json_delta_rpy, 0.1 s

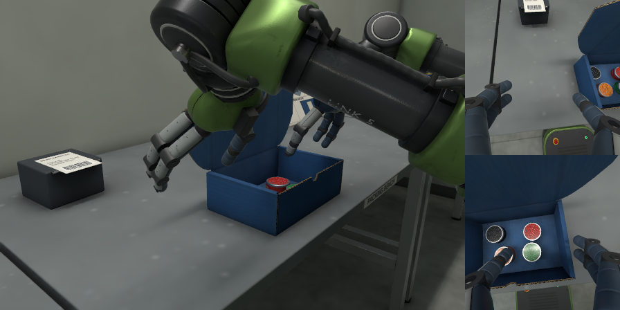R 503 -71 110, 44 -1 -90, -3 -100 0, 96, tips 0 -57 145, 12 56 147, -12 57 147. L 479 258 152, 57 -9 -82, -15 -99 0, 96, tips 0 57 146, 12 -55 146, -12 -56 146. Base. Camera 129 585 317, 63 -72 -30, -75 -66 1

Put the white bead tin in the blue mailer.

{"right": {"position": {"x": 8.0, "y": -24.9, "z": 1.0}, "rotation": {"roll": 0.4, "pitch": 0.1, "yaw": -2.2}, "grip": 0.77}}
